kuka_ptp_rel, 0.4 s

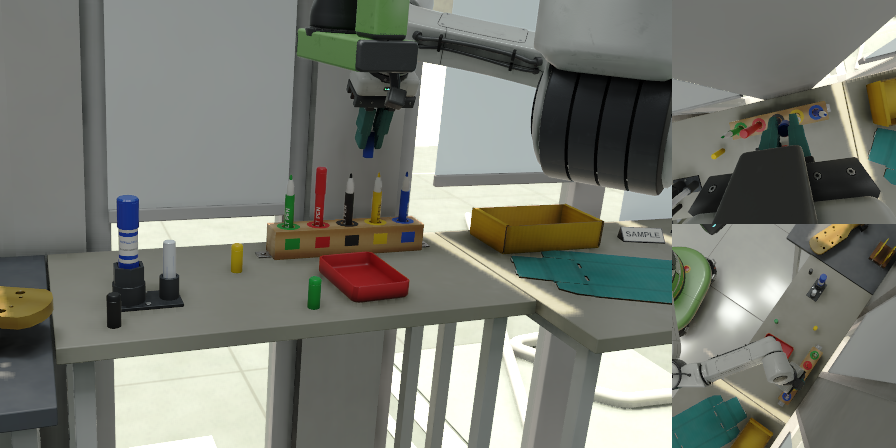R joints 60 88 -83 106 69 -84 58, 935 -152 186, 41 -8 -91, -19 -98 0, 16. Torso joints 313. Camera -99 500 420, 83 -48 -30, -48 -87 7

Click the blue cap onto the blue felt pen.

PTP_REL {A1 5.68, A2 -1.40, A3 -0.03, A4 -1.92, A5 1.22, A6 3.18, A7 -9.71}
GRIP(0.0)
SET_torso({t1 -2.1})
